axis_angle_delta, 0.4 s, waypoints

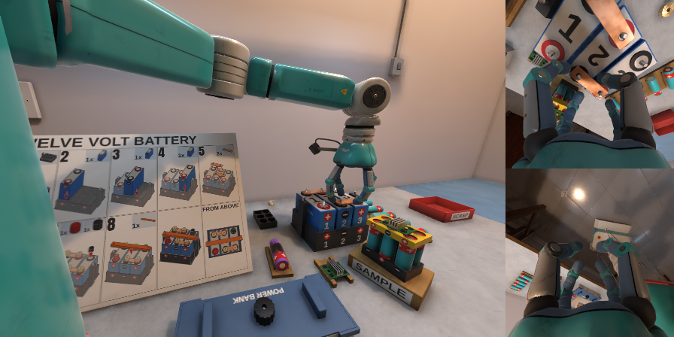R 350 -375 283, 0 0 -100, -82 58 0, 31, tips 0 -23 124, 22 0 123, 0 22 123, -22 0 123. L 564 175 122, 0 0 -100, 50 87 0, 32, tips 0 23 123, 43 0 123, 0 -22 123, -46 0 123. Base. Head 46 14. Camera 142 67 283, 67 70 -25, 72 -70 0

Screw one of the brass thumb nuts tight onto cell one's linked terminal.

right position: -0.1 0.0 0.0; rotation: 0.16 -0.99 -0.02 0.5; thumb: 0.0 0.0 0.0; index: 0.0 0.0 0.0; middle: 0.0 0.0 0.0; ring: 0.0 0.0 0.0
left position: -0.1 4.9 6.9; rotation: -0.56 -0.82 0.10 0.1; gripper: 3.1; thumb: 0.0 -0.1 0.0; index: -1.9 0.0 0.0; middle: 0.0 0.1 0.1; ring: 1.9 0.0 0.0
base: 0.0 0.0 0.0
